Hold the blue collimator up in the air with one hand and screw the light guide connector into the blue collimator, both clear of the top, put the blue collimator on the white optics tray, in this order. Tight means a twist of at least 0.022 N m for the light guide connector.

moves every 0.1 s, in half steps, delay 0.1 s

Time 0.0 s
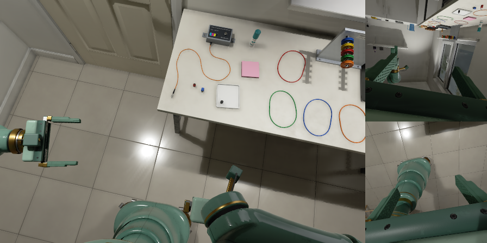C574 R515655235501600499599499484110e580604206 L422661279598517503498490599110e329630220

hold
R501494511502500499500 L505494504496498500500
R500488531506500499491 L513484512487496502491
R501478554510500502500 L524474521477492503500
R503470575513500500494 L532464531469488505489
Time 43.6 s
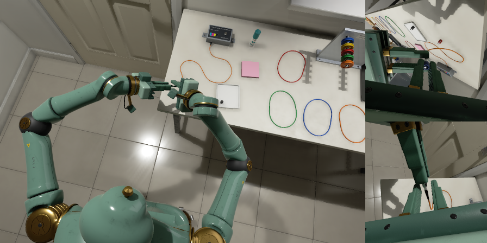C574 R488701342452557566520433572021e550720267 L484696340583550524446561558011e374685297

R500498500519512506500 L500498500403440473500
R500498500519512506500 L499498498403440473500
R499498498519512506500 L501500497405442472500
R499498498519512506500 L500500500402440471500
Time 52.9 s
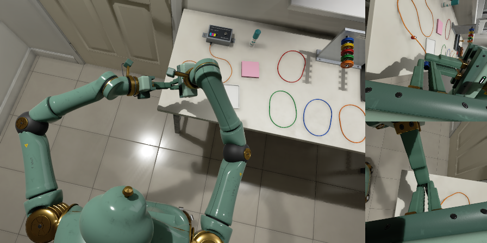C574 R487701342449583521491470595008e542695277 L484696340583550524555418481011e373682297

R501500497492496497500 L501500497540526513500
R499500498484490495500 L501498497576548522500
R499498498 L499498498556536516500
L499498498519512506500
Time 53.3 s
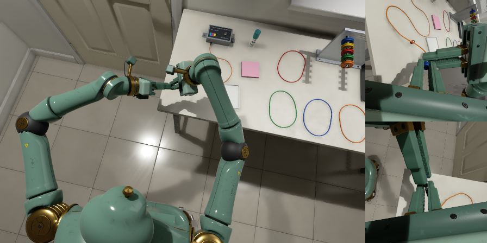C574 R487701342450586513486477596008e540692278 L484696340583550524554436445011e373682297

hold
hold
L499500498502500499515
hold
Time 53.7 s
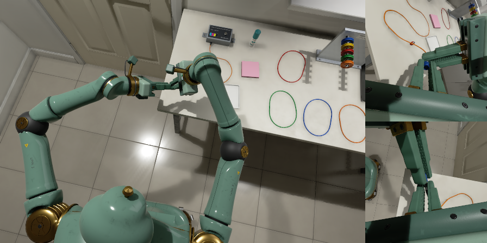C574 R487701341450586513486477596008e539691278 L484696340583550524554439442011e373682297

hold
hold
L497496499
L487490496
R502498499 L475482490
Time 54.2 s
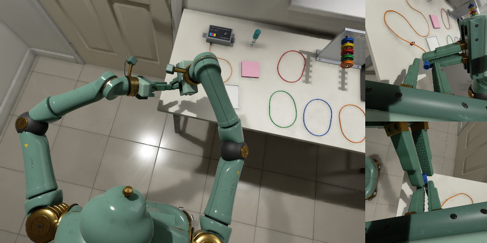C574 R487701341450586513486477596008e539691278 L483696340583550524553439442026e373682297

R509496500504494495500 L461476486
R520494503511488490500 L454472485
R532492506517482485500 L458472488
R544488507521476480500 L467476488
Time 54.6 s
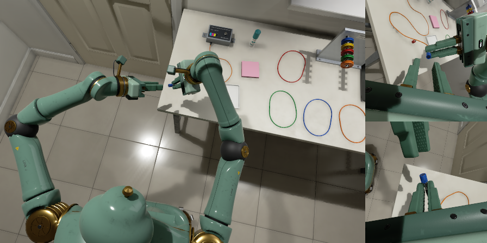C574 R490700342453587514479473594008e539690278 L475691337583549525553439442026e366680294

R552486509525472478500 L482488491
R555486510528470476500 L494496496
R557486511530470476500
R557486511529470474500
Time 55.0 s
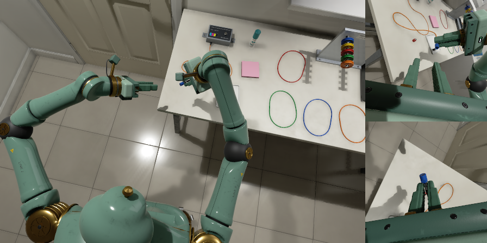C574 R503697345466591524451461578008e543689276 L471689336583550524553439442026e362679292

R555484510527470475500e511510495
R556484512527470475500
R556484512529468474500
R556484512528468476500
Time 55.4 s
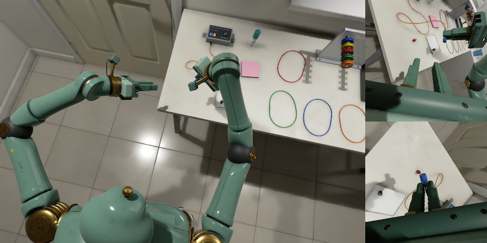C574 R514694347475590535430458558008e545690276 L471689336583550524553439442026e362679292

R553484511528470476500
R552488509526470476500
R550498506518468473500
R546510501510466472500
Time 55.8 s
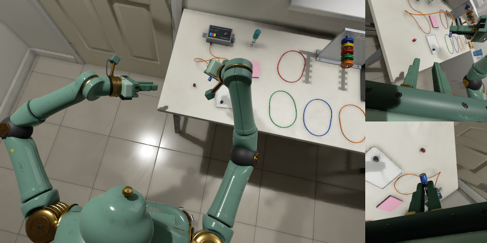C574 R527692350482586547410466527008e549694273 L471689336583550524553439442026e362679292

R542524499502464474500
R540532495497464472500
R538538492493464470500
R537542490491464469500
